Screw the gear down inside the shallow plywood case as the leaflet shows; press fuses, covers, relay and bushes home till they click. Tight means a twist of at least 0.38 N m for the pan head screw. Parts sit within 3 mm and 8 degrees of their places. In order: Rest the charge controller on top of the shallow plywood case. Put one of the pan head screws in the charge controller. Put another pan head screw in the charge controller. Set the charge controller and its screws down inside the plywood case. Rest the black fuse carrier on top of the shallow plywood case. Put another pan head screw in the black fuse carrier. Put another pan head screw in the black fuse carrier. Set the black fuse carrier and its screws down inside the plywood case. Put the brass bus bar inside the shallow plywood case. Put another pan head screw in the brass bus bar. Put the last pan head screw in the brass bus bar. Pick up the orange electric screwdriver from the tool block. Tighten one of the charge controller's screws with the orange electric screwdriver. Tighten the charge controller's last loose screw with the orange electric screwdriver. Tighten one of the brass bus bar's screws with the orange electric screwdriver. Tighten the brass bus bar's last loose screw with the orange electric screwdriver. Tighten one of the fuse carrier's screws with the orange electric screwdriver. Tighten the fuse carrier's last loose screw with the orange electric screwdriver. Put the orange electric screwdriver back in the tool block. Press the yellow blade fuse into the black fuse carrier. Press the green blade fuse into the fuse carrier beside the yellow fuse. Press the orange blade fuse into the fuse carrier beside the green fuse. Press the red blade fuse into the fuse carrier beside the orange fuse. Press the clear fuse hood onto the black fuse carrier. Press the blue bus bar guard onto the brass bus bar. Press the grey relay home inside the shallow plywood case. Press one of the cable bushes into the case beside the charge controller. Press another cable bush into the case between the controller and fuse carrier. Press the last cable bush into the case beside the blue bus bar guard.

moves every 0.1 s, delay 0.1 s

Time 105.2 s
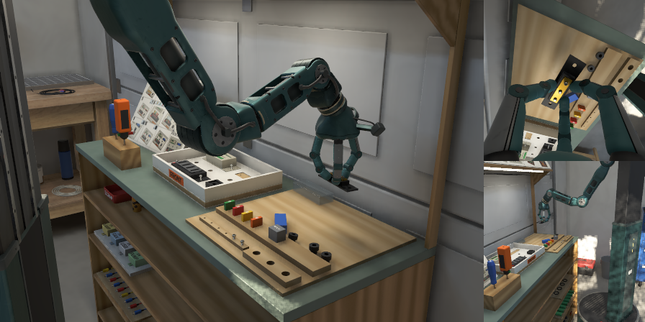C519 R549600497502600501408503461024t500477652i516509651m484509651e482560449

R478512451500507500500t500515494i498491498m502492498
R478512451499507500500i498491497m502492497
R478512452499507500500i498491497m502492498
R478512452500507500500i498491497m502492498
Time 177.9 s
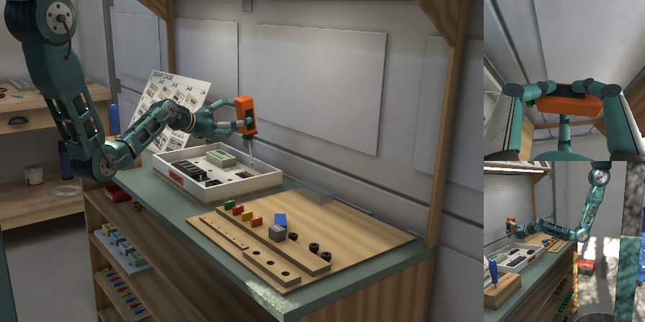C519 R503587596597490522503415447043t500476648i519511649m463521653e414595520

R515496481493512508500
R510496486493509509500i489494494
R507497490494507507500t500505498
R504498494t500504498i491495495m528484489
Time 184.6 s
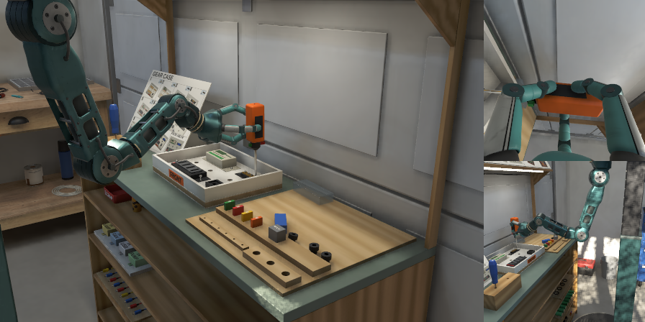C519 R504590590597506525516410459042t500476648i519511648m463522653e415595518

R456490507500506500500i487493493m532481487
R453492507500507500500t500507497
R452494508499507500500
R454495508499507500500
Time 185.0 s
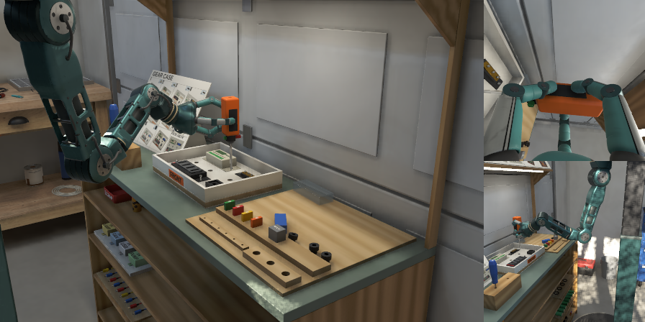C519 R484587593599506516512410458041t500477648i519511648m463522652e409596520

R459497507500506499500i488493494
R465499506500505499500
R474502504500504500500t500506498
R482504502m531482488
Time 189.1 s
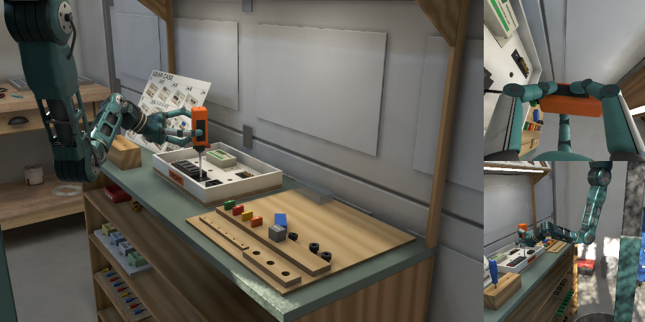C519 R467596594599507508509411456040t500478648i517510648m462522653e403596520

R500508501t500501499i495497497m526485491
R500508500t500499500i497498499m525486492
Rt500501500i493496497m530483489
R500508500t500505499i489493495m534480486
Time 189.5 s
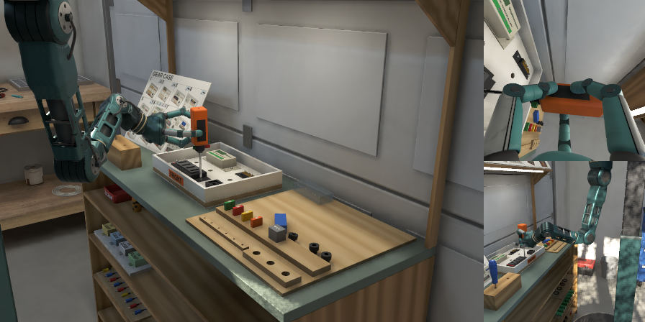C519 R467596595599506509510411456041t500479647i518510647m461522653e403596519

R500509500t500507498i487492494m537479484
Rm538478483
R500509499t500505498i488493494m537479484
Rt500504498i490494495m535480485
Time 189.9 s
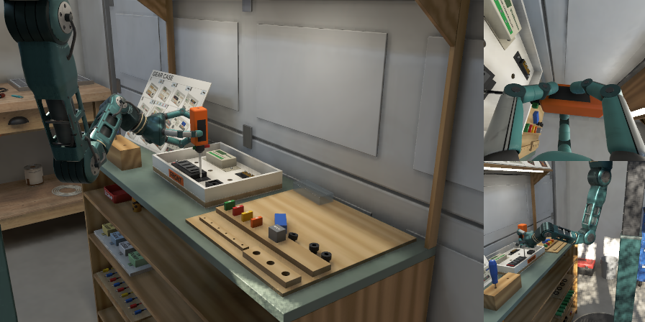C519 R467597595599506510510411456040t500480647i517510647m460523654e403596519

R501510499t500503499i491495496m534481486
Rt500502499m533481487
Ri492495497
hold
Rt500503499i491495496m534480486
R500509499t500504499i489494495m536479485
R500505500500501501500
R500501500500499500500
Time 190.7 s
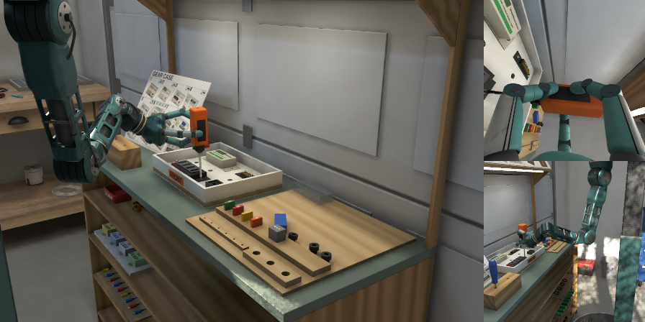C519 R467597595599506510510411456040t500480647i517510647m460523654e403596519

R500500499500496500500i490494495m535480485
R499500498501492500500t500504499m535480486
R499499498501490500500t500503499i492496496m533481487
R499497498501490500500t500501499i494496497m530482489
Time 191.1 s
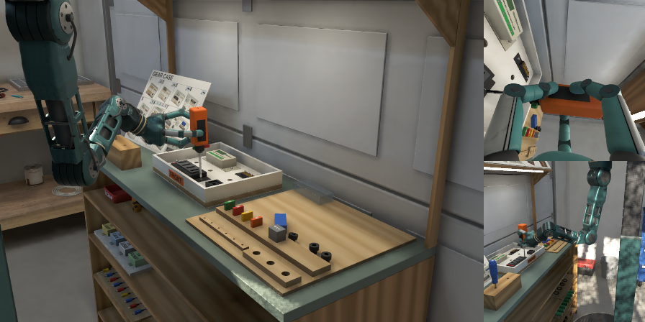C519 R466596594598506519514410458040t500479648i516509647m461522653e403597513

R500489499501494500500t500499500i496498498m527484491
R498481503t500498500i498499499m525485492
R491481515500502500500
R483485528499505500500t500502500i495497498m527484491
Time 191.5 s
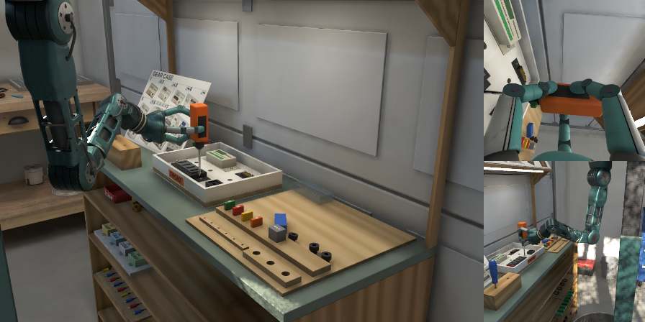C519 R465592595596506526517411459041t500477648i517510648m462522653e403597514

R477489537499507500500t500505498i491495495m531482488
R474493542500507500500t500506498i490494495
R473495544500507500500t500505498i491495495
R474497542499506500500t500504499i492495496m529483490
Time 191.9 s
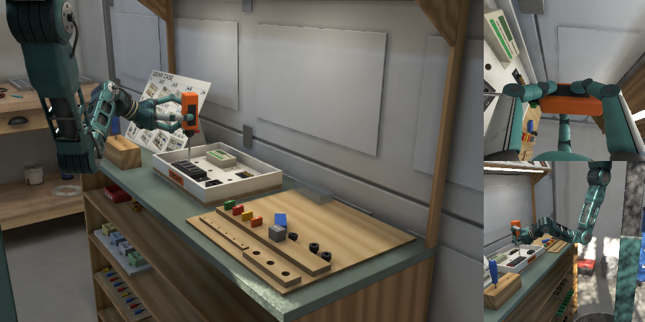C519 R455588612598506517513410458041t500477648i518510648m463522653e400590535

R477499537499506500500t500502499i493496497m528484491
R481501532499505501500i494497497m527485491
R485502524500503501500t500501500i496498498m525486492
R490504516500502500500t500500499m524486493
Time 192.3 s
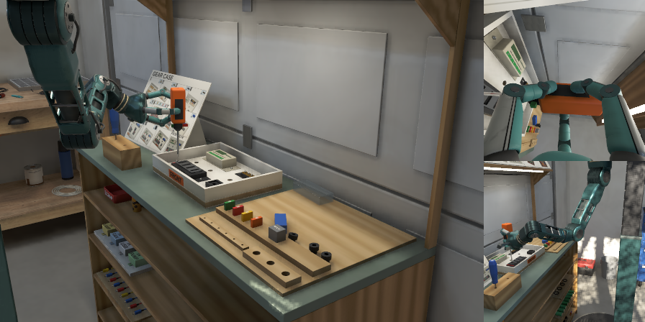C519 R446588627599506508509410458041t500477648i518510648m463522653e396581551

R495503507i497498499
Rt500499500m523487493
Rt500503499i494497497m527485491
Rt500505498i491495495m529483489
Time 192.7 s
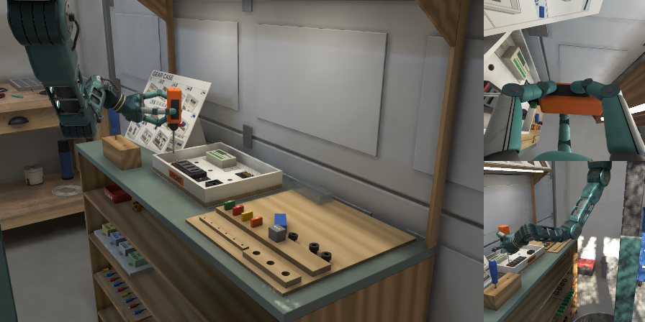C519 R444589630600506506508410457042t500476648i518510648m463522653e395579554

R500500500t500505498
Rt500504499i492495496m528484490
R500500500502500499500
R500501499505500497500
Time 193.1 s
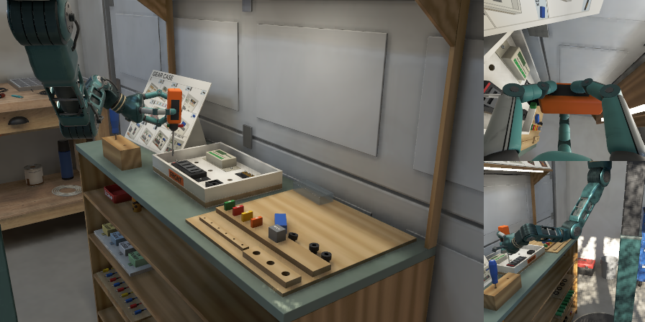C519 R444589630600506507508410457041t500477648i518510648m463521653e395579553

R500505498506500497500t500503499i493496496m527485491
R500508499t500501499i495497497m525486492
R500509499i496498498m523486493
R500508499500500499500t500499500i497498498m522487493
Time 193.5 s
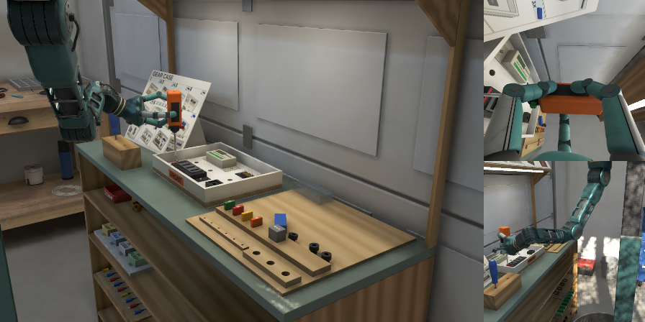C519 R444591630600503507506413451042t500477649i518511648m463521653e395580552

R500507500t500502499i495497497m525486492
R500507500500500501500t500504498i492495496m528484490
R500507499500500502500t500506498i491495495m529483489
R500507499i490494495m530483489
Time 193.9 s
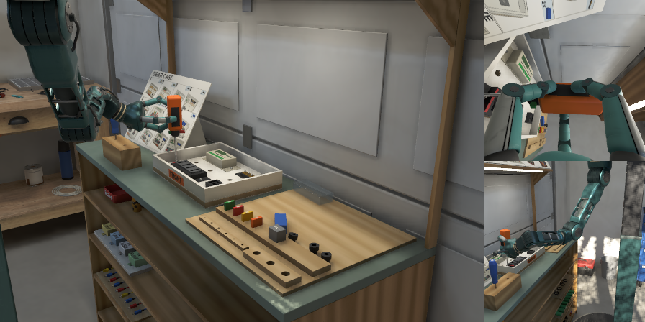C519 R444595630600503507506413451041t500477648i518511648m463521653e395581551

R500506499500500501500
Ri491495495m529483489
Rt500503499i492495496m528484490
Rt500502499i494496497m526485491
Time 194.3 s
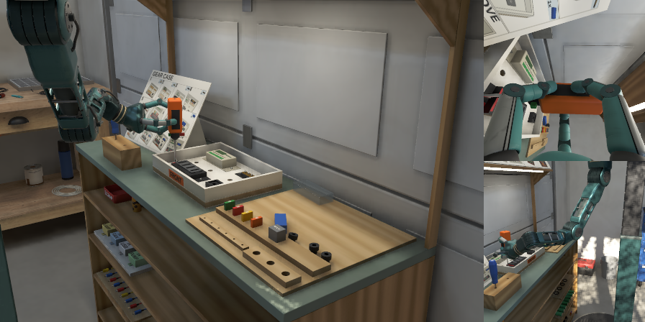C519 R444596629600504507507413451041t500477648i518511648m463521653e395581551

Rt500501499i495497497m525486492
hold
hold
R499501500500500499500t500503499i492495496m528484490
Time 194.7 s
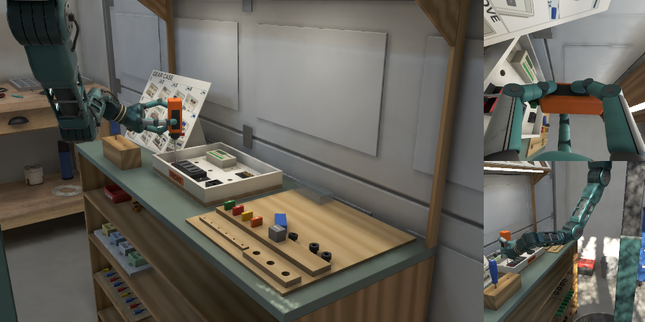C519 R444596629600504507507413451042t500477648i519511648m463521653e395581551

R500498500499500498500t500506497i489494494m531482488
R500493500
R500487500
R500485500t500506498
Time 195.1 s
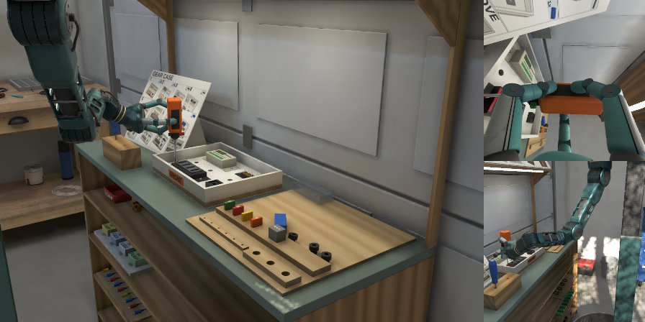C519 R444595630600502507505413452041t500477648i518511648m463521653e395581551

R500486499
R500492499
hold
Rt500505498i490494495m530483489
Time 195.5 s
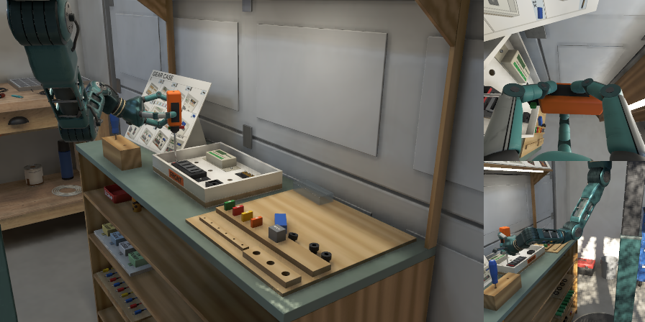C519 R444591629600502507505413452041t500477648i518511648m463521653e395580552

R500499500t500504498i491495495
R500499499i491495496m529483490
R500502499498500498500m528484490
R500504499497500497500m529483489
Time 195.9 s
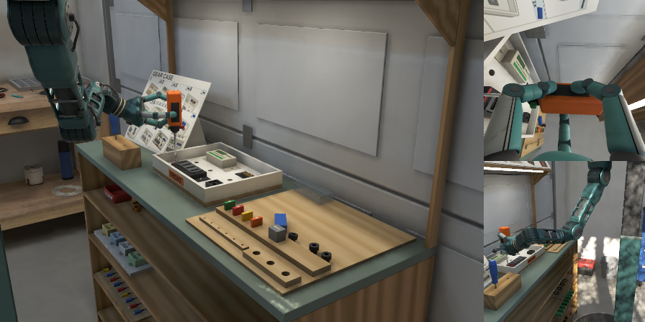C519 R444591629600501507504412453041t500477648i518511648m463521653e395580552

R499504500
R499505500
R500507500500500501500i492495496m528484490
R500508500t500504499
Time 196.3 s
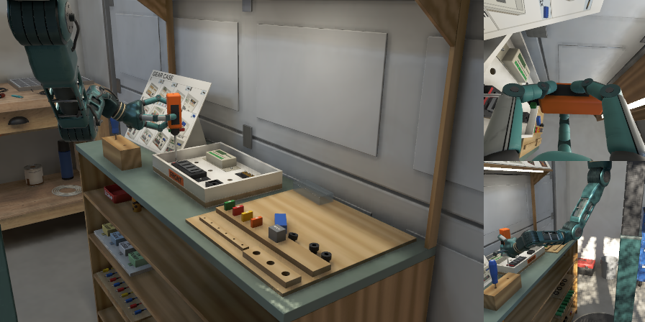C519 R444593630600500507503411454041t500477648i518511648m463521653e395580552

R500508500500500502500
R500510499t500503499i492495496
R500510500500500502500t500501499i494496496m526485491
Rt500499500i496498498m523486493
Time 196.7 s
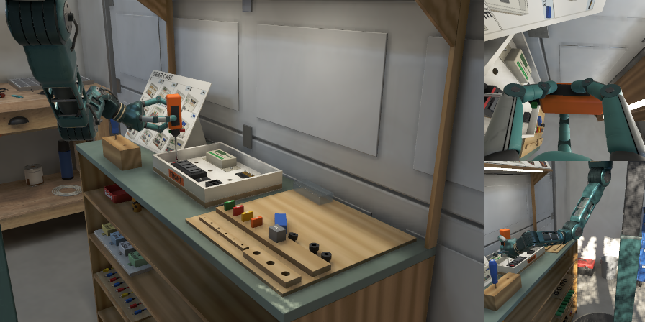C519 R444594629600500507504411454041t500477648i519511648m463521653e395580552

Ri497498498m522487493
Ri495497498m524486492
Rt500501499i494496497m525486491
R501508499t500502499i493496497m526485491
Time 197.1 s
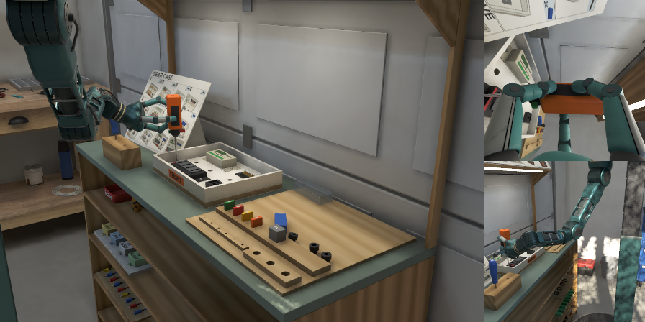C519 R444594630600501507504411454042t500477648i519511648m463521652e395580552

R502509498t500503499i492495496m527485491
R503510497t500504498i490494495m529483489
R503510496
R502510496
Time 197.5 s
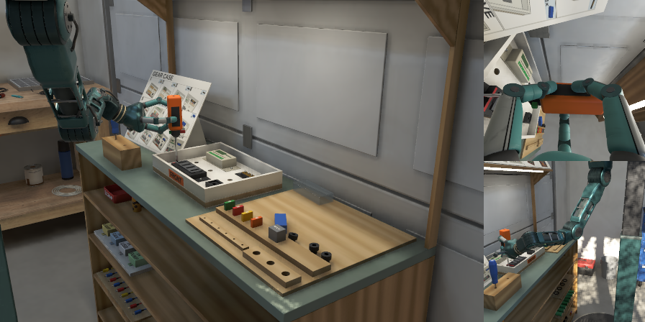C519 R445595629600501507504412453041t500478648i519511648m463521652e395581551

R502510497
R503510497t500504498i490494495m530483489
hold
Rt500505498m531482488
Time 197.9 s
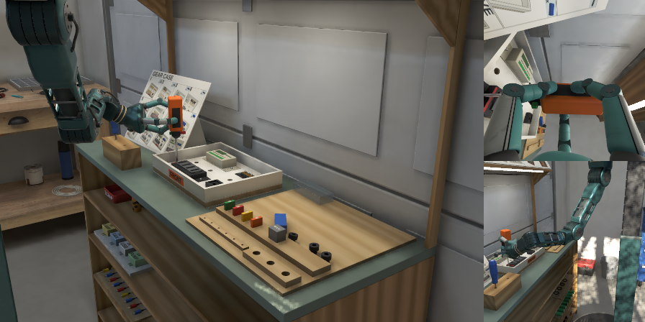C519 R445595628600501507504412453040t500478647i518510648m463521652e395581551

R501509498
R501509498m530483488
R500509499t500504499m530483489
R500509500
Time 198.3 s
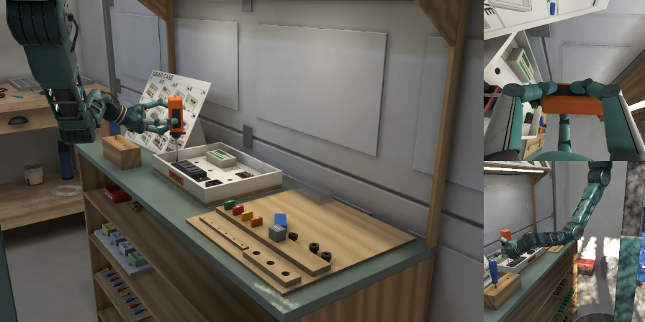C519 R445596628600501507504412453040t500478648i518510648m463521652e395581551

R500509500
R499509501t500502499i493496496m528484490
R499509501t500501499i494497497m526485491
R499509501t500499500i496498498m525486492
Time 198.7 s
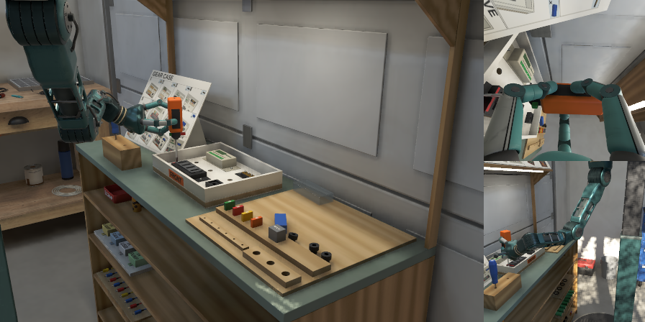C519 R445597629600501507504412453040t500478648i518510648m463521652e395581551

R499509501m524486492
R499508501t500501500i495497498m526485492
R499508501t500502499i493496497m528484490
R500509500t500504498i490494495m532482487
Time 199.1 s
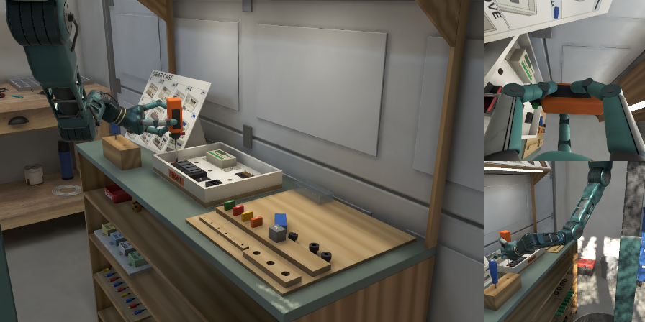C519 R444597629600501508504411454041t500478648i518510647m462522653e395580552

Rt500504499i491495496m531482488
R500509500t500503499
Rt500504498i490494495m533481486
R500510499t500504499
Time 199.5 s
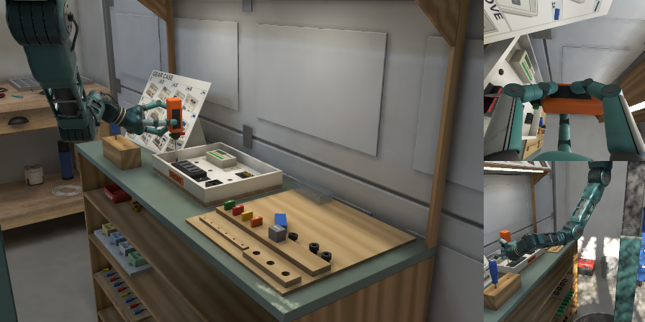C519 R444597630600501509505411454041t500479647i517510647m461523654e395580552

Rt500504499i489494495m535480485
R500510499t500506498i487493494m537479483
hold
R501511499
Rt500505499m537479484
Ri489493495m536479484
hold
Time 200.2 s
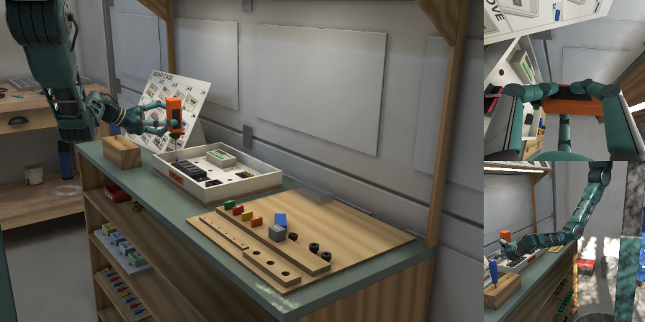C519 R444597630600501509505411454040t500480647i517510647m461523654e395580551

Rt500503499i490494495m535480485
R501510499t500501500i492495497m533481487
R500505499500501501500i493496497m531482488
R500500499500500500500t500500501i494496497
R499499499501496500500m530482488
R499499498501492500500i495497498m530483489
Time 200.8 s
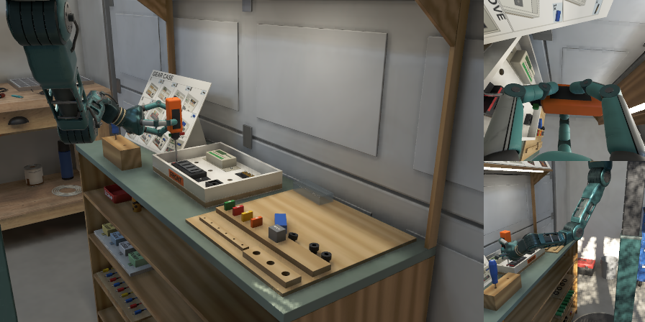C519 R444597630599501511506411456040t500480647i516509647m461523654e395583549

R499498497501490500500t500499500i497498499m528484490
R499497498501490500500t500498501i499499500m525486492
R499490499501494500500t500496501i501500500m522487493
R499480500501498500500m521488494
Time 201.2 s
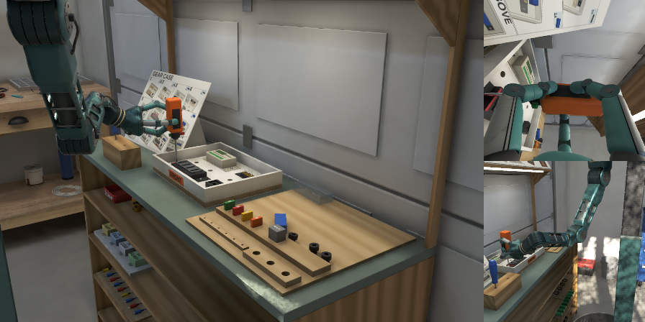C519 R443596629597501526513411457041t500477649i518510648m462522653e396587541

R491473503501498499500
R480471506500497499500t500502499i495497497m524486492
R468475510500495500500t500507497i490494495m528484489
R459483514500493500500i489494495m529483489
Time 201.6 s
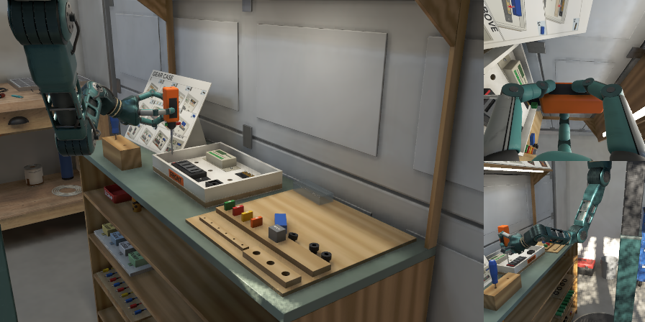C519 R438585631595501530514411457043t500475649i520511648m464521653e393586544

R454491516499491500500t500507497i489493494
R453495516499491499500
R453498516500491499500t500506498
R454500516500491500500i489494495
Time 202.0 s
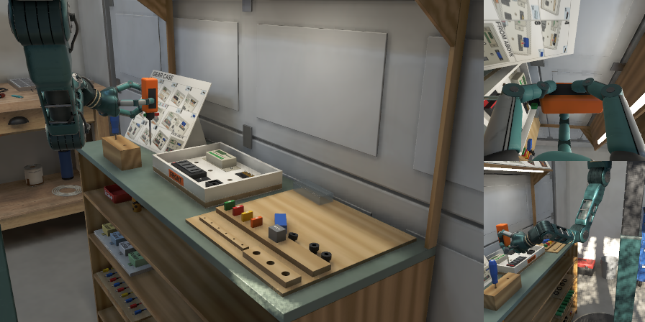C519 R418582639591501542519411460042t500476648i519511648m464521652e386583547

R458501514499492500500
R464501513499493500500t500505498m528484490
R472502510500494500500i490494495
R480502506500496500500i491495495m527484490
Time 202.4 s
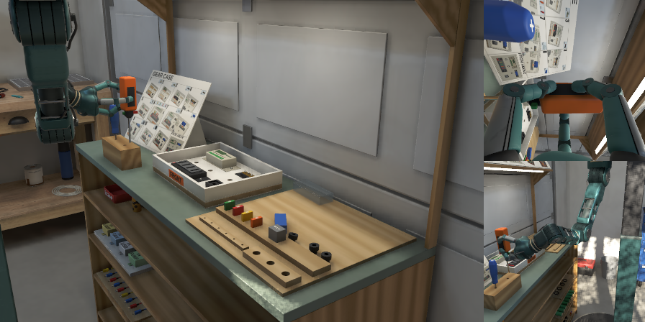C519 R400582645586501552524410463042t500476649i519511649m464521652e380579549

R489500503t500504498
hold
R501500500499499500500
R501500499t500505498i490494495m528484490
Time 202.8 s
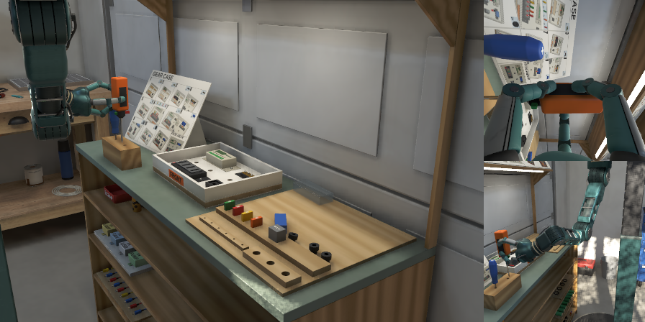C519 R396583647584501554525410463042t500476648i519511649m464521652e378578550

R501499499500500500500
R500499499
R501500498503500499500
R502501497506500497500
